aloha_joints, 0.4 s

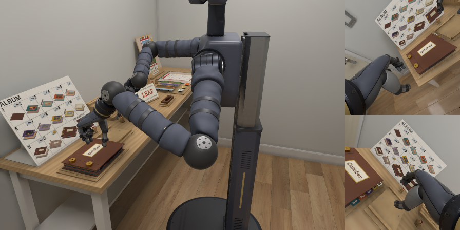R joints 87 16 -106 110 29 -79 100, 522 42 928, 24 4 -97, 96 15 24, 57, tips 15 11 124, 23 82 125, 6 83 125, -10 40 66, -21 39 60. L joints -6 63 18 124 67 -77 8, 438 376 979, 0 0 -100, -96 28 0, 48, tips 15 -15 125, 24 -78 125, 7 -79 125, -10 -40 66, -22 -40 59. Torso joints 701. Base. Camera 49 1151 1436, 14 -91 -40, -99 -15 -1
[-0.113, 1.104, 0.322, 2.171, 1.175, -1.338, 0.147, 0.50, 0.015, -0.015, 0.125, 0.024, -0.078, 0.125, 0.007, -0.079, 0.125, -0.010, -0.040, 0.066, -0.022, -0.040, 0.059, 1.510, 0.271, -1.855, 1.924, 0.498, -1.375, 1.746, 0.59, 0.015, 0.011, 0.124, 0.023, 0.082, 0.125, 0.006, 0.083, 0.125, -0.010, 0.040, 0.066, -0.021, 0.039, 0.060, 0.701, 0.000, 0.000, 0.000]

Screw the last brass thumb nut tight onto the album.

done
